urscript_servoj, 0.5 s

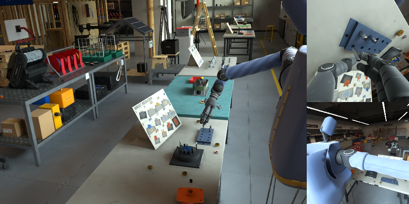R joints 99 97 -118 98 -49 31 -17, 556 -667 78, 31 57 -76, -46 79 41, 1, tips 0 -14 177, 15 12 179, -15 7 176. Torso joints 772. Base. Camera 282 1134 871, 31 -89 -33, -95 -31 -5
servoj([1.7240, 1.6925, -2.0642, 1.7149, -0.8589, 0.5355, -0.2880])
rq_move(253)
set_thumb([0.000, -0.014, 0.177])
set_index([0.015, 0.012, 0.179])
set_middle([-0.015, 0.007, 0.176])
set_torso([0.772])
set_base([0.000, 0.000, 0.0000])

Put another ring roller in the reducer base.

servoj([1.7294, 1.7020, -2.0223, 1.7243, -0.9076, 0.5390, -0.2866])
rq_move(255)
set_thumb([0.000, -0.009, 0.175])
set_index([0.015, 0.007, 0.177])
set_middle([-0.015, 0.008, 0.177])
set_base([0.000, 0.000, 0.0001])
